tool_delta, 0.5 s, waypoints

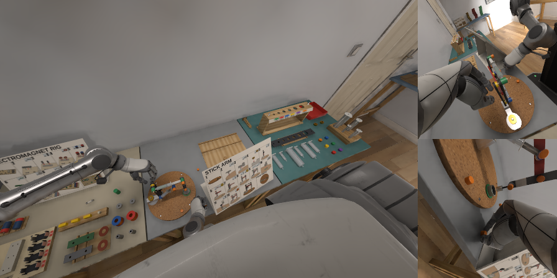R -20 837 185, 49 83 27, -49 0 87, 3, tips 16 36 134, 17 63 136, 7 48 73, -11 44 65. L -286 643 249, 8 98 -20, -94 0 -35, 11, tips 16 -37 134, 25 -64 136, 7 -64 135, -11 -65 131. Base. Head -24 52. Camera 856, 0 79 61, 100 0 0

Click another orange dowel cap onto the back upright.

R527500481499500498497t501506498i501495499m500500500r500500500 L500500500500500500501t500500500i500500500m500500500r500500500 B500500500
